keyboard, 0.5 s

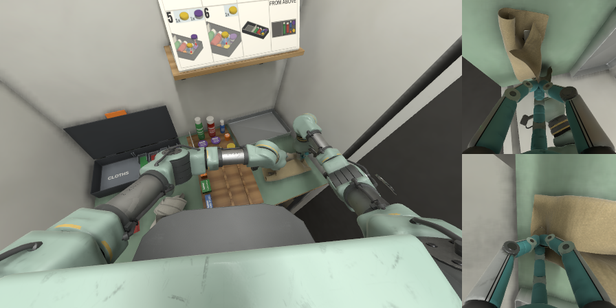R 367 697 469, 28 96 -3, -96 28 10, 0, tips 0 -5 147, 6 3 148, -7 6 150. L 221 613 391, 48 78 40, -71 7 70, 0, tips 0 8 148, 6 -5 149, -3 -1 147. Base. Head -5 55. Camera 1531, 0 82 57, 100 0 0

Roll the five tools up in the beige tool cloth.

R> f3 z34 L> z35
